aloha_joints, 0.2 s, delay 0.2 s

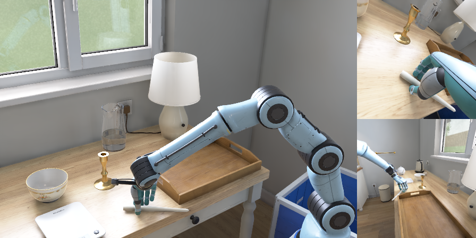R joints 39 21 19 86 -44 62 115, 697 -521 19, 2 -3 -100, -64 -77 1, 30, tips 18 32 148, 25 80 149, 5 79 149, -15 80 145, -33 82 130. Camera 1404 346 869, -66 -63 -41, -70 71 4
[0.680, 0.360, 0.325, 1.499, -0.760, 1.080, 2.009, 0.26, 0.018, 0.032, 0.148, 0.025, 0.080, 0.149, 0.005, 0.079, 0.149, -0.015, 0.080, 0.145, -0.033, 0.082, 0.130]

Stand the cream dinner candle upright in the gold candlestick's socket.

[0.678, 0.364, 0.328, 1.498, -0.762, 1.076, 2.014, 0.16, 0.018, 0.037, 0.148, 0.025, 0.076, 0.149, 0.005, 0.071, 0.149, -0.015, 0.072, 0.145, -0.033, 0.074, 0.130]
